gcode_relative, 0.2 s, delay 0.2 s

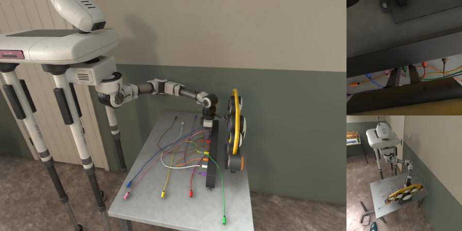R 722 145 803, 0 0 -100, 0 -100 0, 22. Base. Camera 764 -855 1517, -20 84 -50, 98 22 -3

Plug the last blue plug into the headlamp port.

G91 G1 X-7.3 Y-0.1 Z13.0
